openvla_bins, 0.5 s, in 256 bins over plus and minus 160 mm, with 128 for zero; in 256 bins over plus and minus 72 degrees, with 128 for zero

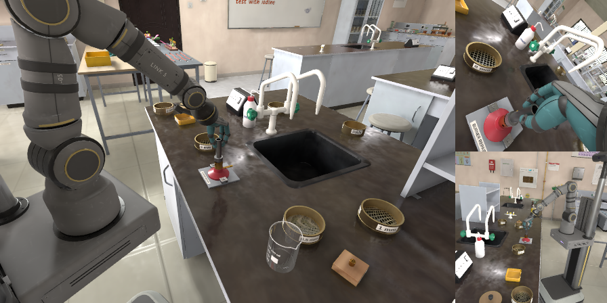R -30 -24 767, -2 86 51, 71 -34 62, 12, tips 13 27 104, 20 50 105, 5 52 105. Camera 503, 2 -85 -52

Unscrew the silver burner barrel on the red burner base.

127 127 128 129 72 94 0 128 128 128 128 128 128 128 128 128
